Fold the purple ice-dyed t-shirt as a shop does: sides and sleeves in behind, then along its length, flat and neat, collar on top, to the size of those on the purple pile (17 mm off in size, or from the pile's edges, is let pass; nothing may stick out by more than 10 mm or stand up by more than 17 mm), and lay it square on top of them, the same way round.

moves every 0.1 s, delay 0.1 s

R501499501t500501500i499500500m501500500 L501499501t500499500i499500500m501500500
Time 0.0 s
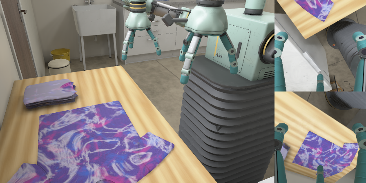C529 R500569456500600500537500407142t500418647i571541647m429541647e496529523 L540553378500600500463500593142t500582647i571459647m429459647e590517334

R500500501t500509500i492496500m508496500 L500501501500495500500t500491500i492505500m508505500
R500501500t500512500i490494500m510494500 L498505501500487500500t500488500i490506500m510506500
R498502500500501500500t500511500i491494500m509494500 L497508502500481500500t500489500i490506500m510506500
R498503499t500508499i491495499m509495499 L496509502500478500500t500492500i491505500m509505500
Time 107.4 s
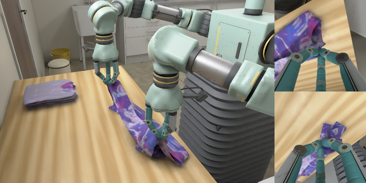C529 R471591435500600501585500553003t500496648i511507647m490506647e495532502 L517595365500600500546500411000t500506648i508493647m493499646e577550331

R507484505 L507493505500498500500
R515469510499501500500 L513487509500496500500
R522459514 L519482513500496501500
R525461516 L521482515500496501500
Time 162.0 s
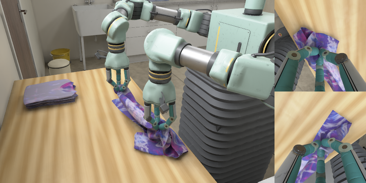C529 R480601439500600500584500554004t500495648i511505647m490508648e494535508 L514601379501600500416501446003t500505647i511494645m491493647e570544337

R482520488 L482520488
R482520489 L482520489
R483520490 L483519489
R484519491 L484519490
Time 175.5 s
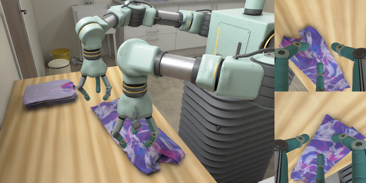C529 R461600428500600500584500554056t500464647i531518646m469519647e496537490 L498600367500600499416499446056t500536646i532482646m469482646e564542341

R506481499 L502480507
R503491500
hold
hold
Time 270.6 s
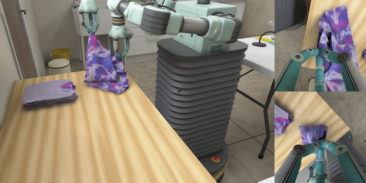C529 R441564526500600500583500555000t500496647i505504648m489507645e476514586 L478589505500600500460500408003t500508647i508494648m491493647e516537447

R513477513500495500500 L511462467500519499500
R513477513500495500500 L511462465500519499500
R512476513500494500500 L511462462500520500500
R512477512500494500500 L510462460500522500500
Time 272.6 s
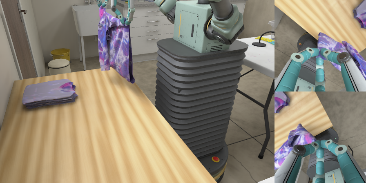C529 R453535539500600500565500576000t500496647i505504648m489506645e488496598 L489538452500600500400500497003t500508647i507493648m491493647e552500429

R502493501 L502487493500510500500
R502493500500498500500 L502488494500510500500
R502494501 L502490496500508500500
R502495501500498500500 L502491497500507500500
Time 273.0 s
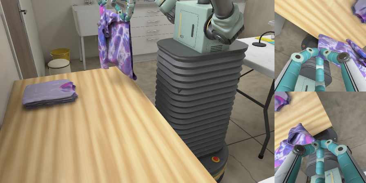C529 R453533539500600500563500578000t500496647i505504648m489506645e489495597 L489534450500600500400500509003t500508647i507493648m491494647e553497430

R502496501 L502494498500505500500
hold
L501498500
hold
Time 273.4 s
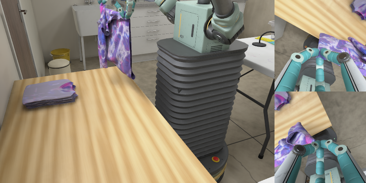C529 R454532540500600500561500579000t500496647i505504648m489506645e490494597 L489532449500600500401500515003t500508647i507493648m491494647e554496431

hold
hold
hold
hold
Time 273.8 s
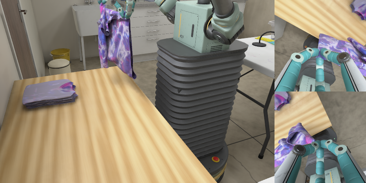C529 R454532539500600500561500579000t500496647i505504648m489506645e490494597 L489532449500600500401500515003t500508647i507493648m491494647e554496431

hold
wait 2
B500501500
B502506500
B506516500
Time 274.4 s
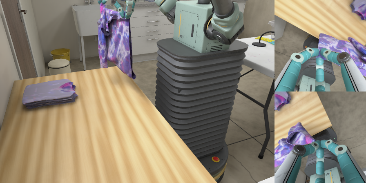C529 R454532539500600500561500579000t500496647i505504648m489506645e490494596 L489532449500600500401500515003t500508647i507493648m491494647e554496431

B510527500
B513538500
B516547500
B519555500
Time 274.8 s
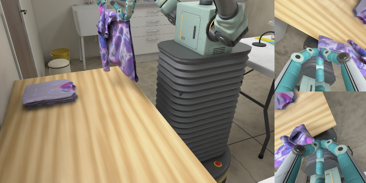C529 R454532527500600500561500579000t500496647i505504648m489506645e490494586 L490532437500600500401500515003t500508647i507493648m491494647e554496421

B521560501
B523564501
B524567500
B524567500
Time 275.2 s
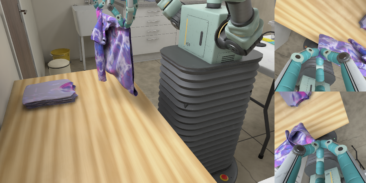C529 R455532501500600500561500579000t500496647i505504648m489506645e491494561 L491532410500600500401500515003t500508647i507493648m491494647e555496396

B522565500
B521561501
B520556500
B517549500
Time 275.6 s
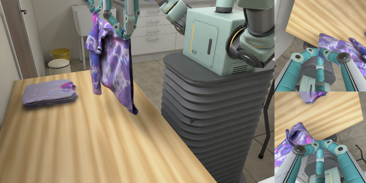C529 R456532472500600500561500579000t500496647i505504648m489506645e492494533 L492532382500600500401500515003t500508647i507493648m491494647e557496368

B514540500
B510530500
B507519500
B503509500
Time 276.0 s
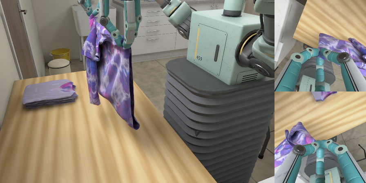C529 R457532456500600501561500579000t500496647i505504648m489506645e493494515 L493532365500600501401500515003t500508647i507493648m491494647e557496350

hold
hold
hold
hold
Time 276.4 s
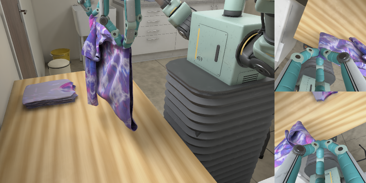C529 R457532456500600500561500579000t500496647i505504648m489506645e493494513 L493532366500600500401500515003t500508647i507493648m491494647e557495347

hold
hold
hold
hold
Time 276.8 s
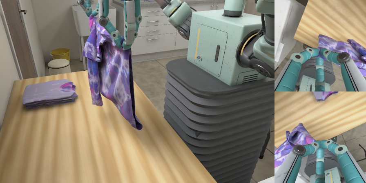C529 R457532455500600500561500579000t500496647i505504648m489506645e493494512 L493532364500600500401500515003t500508647i507493648m491494647e557496347

hold
hold
hold
hold
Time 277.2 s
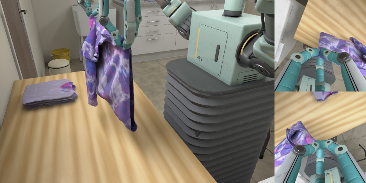C529 R457532455500600500561500579000t500496647i505504648m489506645e493494512 L493532365500600500401500515003t500508647i507493648m491494647e557496347

hold
hold
hold
hold
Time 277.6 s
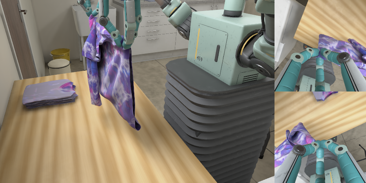C529 R457532455500600500561500579000t500496647i505504648m489506645e493494512 L493532365500600500401500515003t500508647i507493648m491494647e557496347

hold
hold
hold
hold
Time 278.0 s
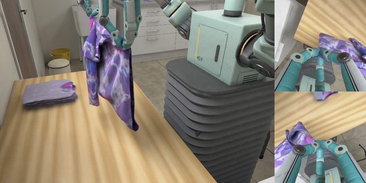C529 R457532455500600500561500579000t500496647i505504648m489506645e493494512 L493532365500600500401500515003t500508647i507493648m491494647e557496347

hold
hold
hold
hold
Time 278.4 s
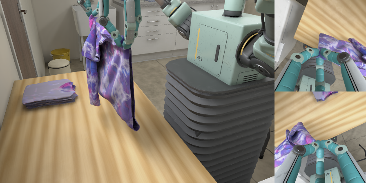C529 R457532455500600500561500579000t500496647i505504648m489506645e493494512 L493532365500600500401500515003t500508647i507493648m491494647e557496347

hold
R497500499499500501500 L498497500499500501500
R493501498499500503500 L494496499499500503500
R489503496499500504500 L490495498498500504500
R487504495498500505500 L487494497498500505500
R484505494498500505500 L485494496498500505500
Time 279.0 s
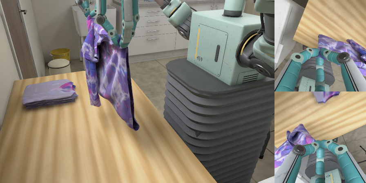C529 R455533455498600499561502579000t500496647i505504648m489506645e492495512 L491531364498600499401498515003t500508647i507493648m491494647e557495348

R483505493498500506500 L484493495498500506500
R482505493498500506500 L483493496498500507500
R481506492497500507500 L483492495497500507500
R480506492497500507500 L482492495497500507500
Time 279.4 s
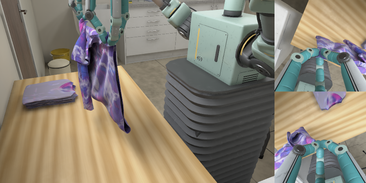C529 R448535452491600497561508579000t500496647i505504648m489506645e490497510 L485529363491600497401492515003t500508647i507493648m491494647e554495350

R479507492497500507500 L481492495497500507500
R478507492497500507500 L480492495497500508500
R478506491497500508500 L480491494497500508500
R478506491497501508500 L480491494497500508500
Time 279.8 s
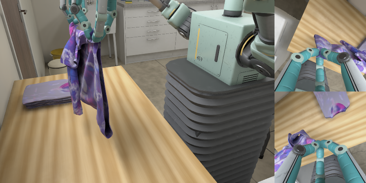C529 R440537449483598493560516578000t500496647i505504648m489506645e488500509 L477527361483598493402484515003t500508647i507493648m491494647e552496352

R479506491497501508500 L480491494497500507500
R479507491497500507500 L481492494497500507500
R480507491497500507500 L481492495497500507500
R480506492497500507500 L482493496497500507500
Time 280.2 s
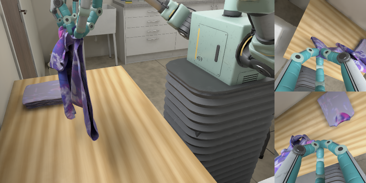C529 R432540445474596490559524577000t500496647i505504648m489506645e485503507 L469524358474596490404476516003t500508647i507493648m491494647e549496355

R482505493498500507500 L483493496498500507500
R483504494498500506500 L485493495498500506500
R485504494498500505500 L487493496498500506500
R487504494498500505500 L489494496498500505500
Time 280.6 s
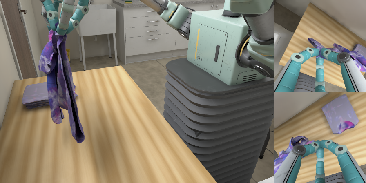C529 R424542442467594487557530577000t500496647i505504648m489506645e483506505 L462522356467594487406469516003t500508647i507493648m491494647e546497357

R489503495498500504500 L491495497498500504500
R494502497499500503500 L494497498
hold
L501499501500500501500
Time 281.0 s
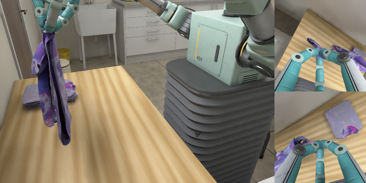C529 R420544440463592485555535576000t500496647i505504648m489506645e482508504 L458520355463592485408465517003t500508647i507493648m491494647e544497359

hold
R501498501
L502498500
hold
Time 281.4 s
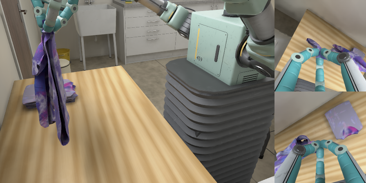C529 R420544440462591485555535576000t500496647i505504648m489506645e482508504 L458520355462591485408465517003t500508647i507493648m491494647e544498359

hold
hold
hold
hold
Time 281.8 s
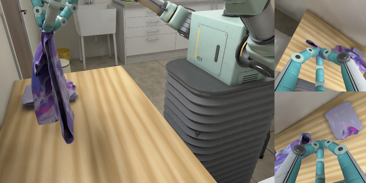C529 R419544440462591485555535576000t500496647i505504648m489506645e482509504 L458520355462591485408465517003t500508647i507493648m491494647e544498359

hold
hold
hold
hold
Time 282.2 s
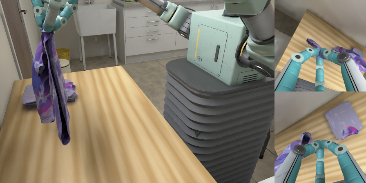C529 R419544440462591485555535576000t500496647i505504648m489506645e482508504 L458520355462591485408465517003t500508647i507493648m491494647e544498359

hold
hold
hold
hold
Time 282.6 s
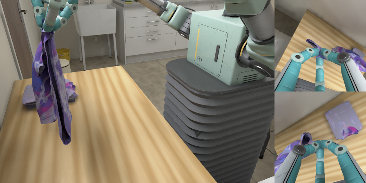C529 R419544440462591485555535576000t500496647i505504648m489506645e482508504 L458520355462591485408465517003t500508647i507493648m491494647e544498359

hold
hold
hold
hold
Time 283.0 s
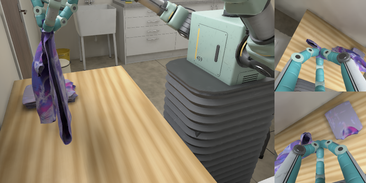C529 R419544440462591485555535576000t500496647i505504648m489506645e482508504 L458520355462591485408465517003t500508647i507493648m491494647e544498359

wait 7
R503502501 L503504500500500499500
R505506501500500499500 L504509500
R506510502 L506514500500500498500
R506511501501500498500 L506515500501501498500
R506512501501500498500 L507516499501500498500
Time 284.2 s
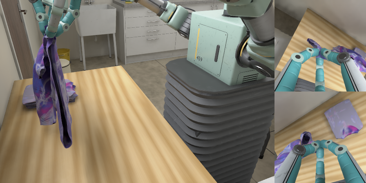C529 R421547440463592485555534576000t500496647i505504648m489506645e482509505 L459524355464592485407466517003t500508647i507493648m491494647e544498357

R507513501501500497500 L507517499501500498500
R508514501 L507518499501500498500
R508513502501500498500 L507519500501500497500
R508513502501500498500 L508520500501500497500
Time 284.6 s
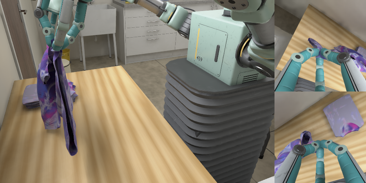C529 R423552441466593486556532576000t500496647i505504648m489506645e481511507 L461530354466593486407468517003t500508647i507493648m491494647e546501353

R509514502501500497500 L509522500501500497500
R510515502501500497500 L510523499501500498500
R511515501501500497500 L511524499501500498500
R511514502501500497500 L512525499501500497500
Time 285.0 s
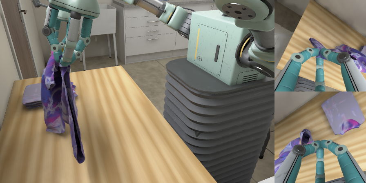C529 R425557441469594488557529577000t500496647i505504648m489506645e480513508 L463538354469594487406471516003t500508647i507493648m491494647e547504348

R512514502501500497500 L513527500502500497500
R513514503501500497500 L514528500502500497500
R515515502501500497500 L515529500502500497500
R516515503501500497500 L517530500501501497500
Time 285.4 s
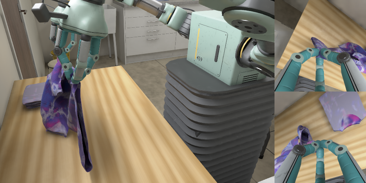C529 R429563442472595489558526577000t500496647i505504648m489506645e479515510 L468548354472595489405474516003t500508647i507493648m491494647e549509342

R518515503502500497500 L518530501501501497500
R520515504502500496500 L520530502501500497500
R522516504 L522530503501500496500
R524517505501500496500 L524529504502500496500
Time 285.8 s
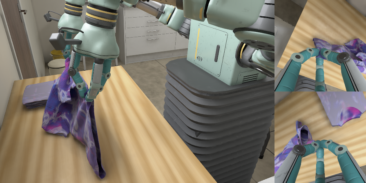C529 R435569443476597491559522577000t500496647i505504648m489506645e478517513 L474559354476597490404478516003t500508647i507493648m491493647e553514336

R525517506501500496500 L526529505502500496500
R527517507502500495500 L528528506502500496500
R529518508502500495500 L529528507502500495500
R530519508502500495500 L530527508502500495500
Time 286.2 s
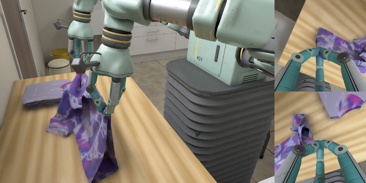C529 R444575445481598492560518578000t500496647i505504648m489506645e478519516 L483570356481598492403482516003t500508647i507493648m491493647e557519330

R530519509501500496500 L530526508502500495500
R530519509501500496500 L530525509501500496500
R530518509502500496500 L531523509501500496500
R530518509502500495500 L531522510502500496500
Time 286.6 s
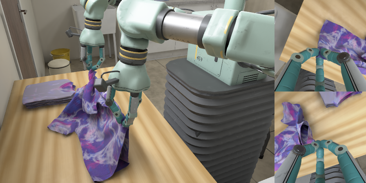C529 R455582448486599494561514578000t500496647i505504648m489506645e477523520 L493580359486599494402487515003t500508647i507493648m491493647e561524325

R530518509502500495500 L530521509502500495500
R529517509501500496500 L529520509502500495500
R527517509501500496500 L528518509501500496500
R526516509502500496500 L527517510502500496500
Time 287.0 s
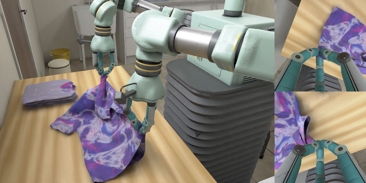C529 R465589451491599496562509578000t500496647i505504648m489506645e477526523 L503588362491600496401492515003t500508647i507493648m491493647e564528322

R525515509502500496500 L526516509502500496500
R524514508502500496500 L524515509502500496500
R523513508501500496500 L524514508501500497500
R522513508501500497500 L522513508501500497500
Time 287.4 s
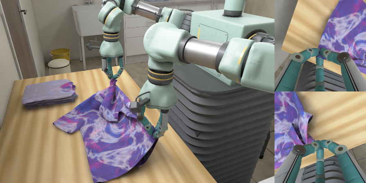C529 R474595454495600499562504578000t500496647i505504648m489506645e476529525 L512594365496600498401496515003t500508647i507493648m491493647e567532320

R521512508501500497500 L521512508501500497500
R519511507501499497500 L520511507501500497500
R517509506 L518510506501500497500
R511506504500500498500 L512506504
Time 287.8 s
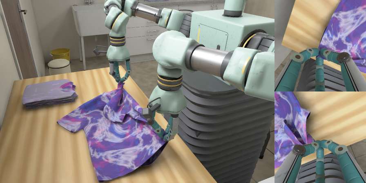C529 R481599456499600500562501578000t500496647i505504648m489506645e476532526 L520599368499600499401499514003t500508647i507493648m491493647e569535318

hold
R502500501
hold
hold
hold
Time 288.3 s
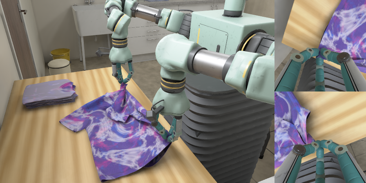C529 R483601457500600500562500578000t500496647i505504648m489506645e475534527 L522600368500600500401500515003t500508647i507493648m491493647e570536318

L501499501
L501499502
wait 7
R504504502500500502500 L502502502
R507510503499500504500 L504506502
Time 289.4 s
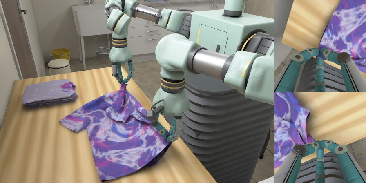C529 R483601457500600500562500578000t500496647i505504648m489506645e475534527 L522600369500600500401500515003t500508647i507493648m491493647e570536318

R510516504499500505500 L506511503
R510519505498500506500 L507512503
R511520505498500506500 L507513504
R512520506497500506500 L508514504
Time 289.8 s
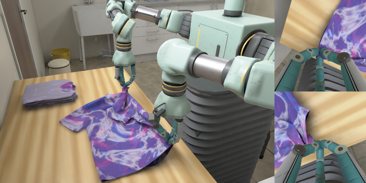C529 R485606458495600499562504578000t500496647i505504648m489506645e475536527 L523603369500600500401500515003t500508647i507493648m491493647e570538317

R512519506498500505500 L507514504
R512518506498500504500 L506514503
R512516505 L505513503
R512514505499500502500 L505513502
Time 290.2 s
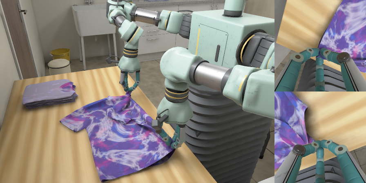C529 R489613460489599496562510578000t500496647i505504648m489506645e474541528 L525609371500600500401500514003t500508647i507493648m491493647e569541317

R511511505 L504512502
R511508505500500500500 L503511502
R510506505501500499500 L501509502
R510504505501500497500 L500508501
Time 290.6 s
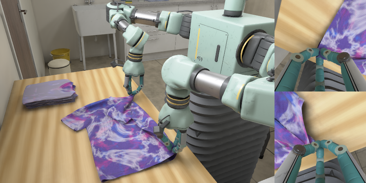C529 R492618461487599495561512578000t500496647i505504648m489506645e474544527 L526614371500600500401500514003t500508647i507493648m491493647e569544317

R510503505502500497500 L499507501
R510502505501500496500 L499506500
R509502504501500497500 L500505501
R508501504501500497500 L500504500
